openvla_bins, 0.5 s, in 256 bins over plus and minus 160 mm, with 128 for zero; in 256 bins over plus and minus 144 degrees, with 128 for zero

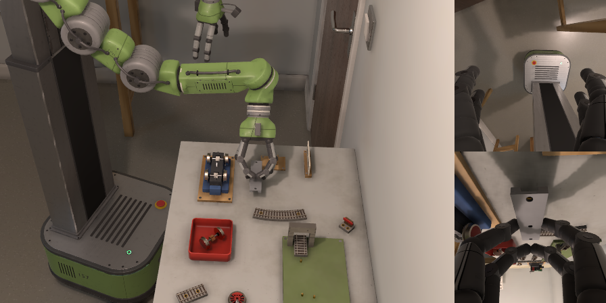R 74 60 1560, -4 100 7, 100 4 -4, 25, tips 18 -20 147, 18 21 146, -18 7 142, -18 -6 142. L -48 -326 1824, -1 74 67, -38 62 -69, 126, tips 18 74 147, 18 -74 147, -18 -74 147, -18 74 147. Base. Camera 1148, 1 -74 -67

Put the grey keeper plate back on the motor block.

77 95 116 128 128 128 20 128 128 128 128 128 128 128 128 128 128 128 128 128 128 128 128 128 128 255 128 128 128 128 128 128 128 128 128 128 128 128 128 128 128
